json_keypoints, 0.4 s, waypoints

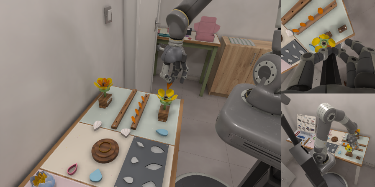R 433 -58 207, 0 0 -100, -22 -98 0, 0, tips 0 1 170, 30 60 178, 0 20 176, -30 60 178. Camera 138 591 602, 48 -67 -57, -80 -60 5
{"arm": {"points": [432.7, -57.4, 326.7, 435.3, -47.9, 206.7, 430.9, -67.5, 206.8], "thumb": [0.0, 1.2, 169.7], "index": [30.3, 60.1, 178.2], "middle": [0.0, 20.2, 176.4], "ring": [-30.3, 60.1, 178.4]}}

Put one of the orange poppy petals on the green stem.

{"arm": {"points": [414.7, -53.2, 305.9, 420.1, -44.7, 185.9, 409.1, -61.4, 185.9], "thumb": [0.0, 9.5, 164.9], "index": [30.3, 59.7, 178.2], "middle": [0.0, 8.8, 172.5], "ring": [-30.3, 59.7, 178.4]}}
